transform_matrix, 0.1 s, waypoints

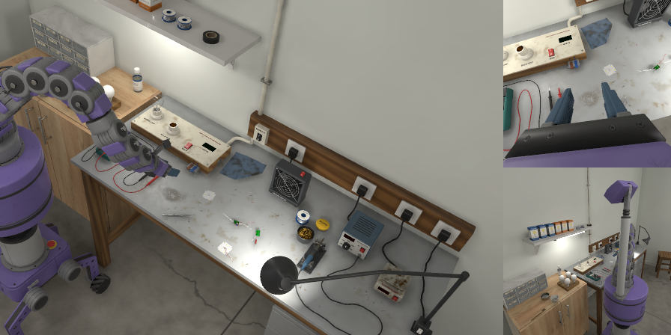R 381 -489 180, 69 -8 -72, -11 -99 1, 53. Base. Camera -549 -1291 1474, 63 32 -71, 56 -82 13
matrix: 0.714 -0.106 0.692 0.381 -0.067 -0.994 -0.083 -0.489 0.697 0.013 -0.717 0.180; gripper: 0.053
base: 0.000 0.000 0.000

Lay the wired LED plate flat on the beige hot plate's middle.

matrix: 0.715 -0.101 0.692 0.379 -0.062 -0.995 -0.081 -0.492 0.696 0.015 -0.718 0.180
base: -0.017 -0.050 -0.002
